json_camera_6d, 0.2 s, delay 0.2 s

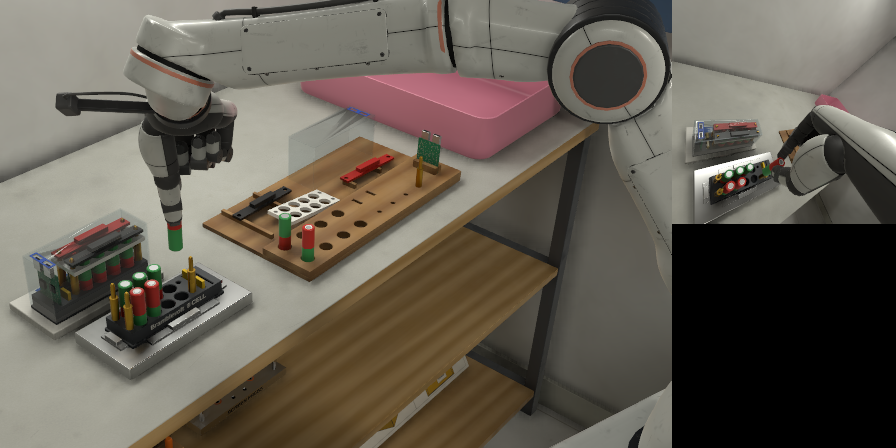R -203 -27 1211, -4 82 57, -9 -57 81, 3, tips 22 49 176, 23 83 178, 10 64 89, -14 60 80, -31 59 72. Camera 1604, 4 -84 -54
{"arm": {"position": [-0.203, -0.027, 1.211], "rotation": [-0.995, 0.023, -0.099, -0.094, -0.575, 0.813], "gripper": 0.003, "thumb": [0.022, 0.049, 0.176], "index": [0.023, 0.083, 0.178], "middle": [0.010, 0.064, 0.089], "ring": [-0.014, 0.060, 0.080], "little": [-0.031, 0.059, 0.072]}}

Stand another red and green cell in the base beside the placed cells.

{"arm": {"position": [-0.217, 0.033, 1.232], "rotation": [-0.998, 0.006, -0.067, -0.059, -0.569, 0.820], "gripper": 0.000, "thumb": [0.024, 0.062, 0.173], "index": [0.025, 0.070, 0.174], "middle": [0.009, 0.063, 0.090], "ring": [-0.014, 0.061, 0.079], "little": [-0.030, 0.059, 0.073]}}
